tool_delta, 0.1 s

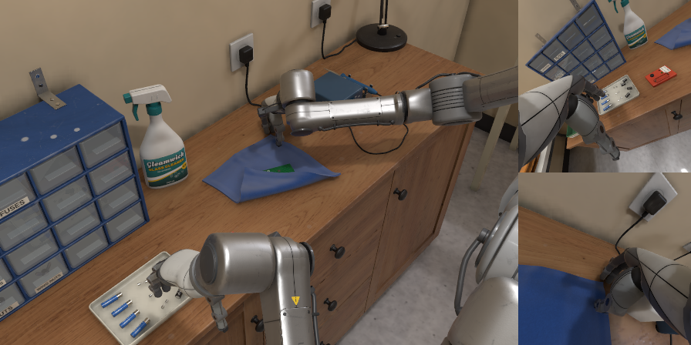R 22 888 1085, 1 100 -2, -35 3 94, 42, tips 14 22 134, 25 80 135, 7 80 135, -11 80 131. L -115 741 485, 0 100 0, 79 0 -62, 104, tips 9 10 133, 25 -112 135, 6 -113 135, -11 -113 131. Base. Camera 904, -1 69 73, 100 2 0

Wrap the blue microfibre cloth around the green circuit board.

R499499507500500500496t501503500i500498500m500497500r500496500 L500499500500500500500 B500500500
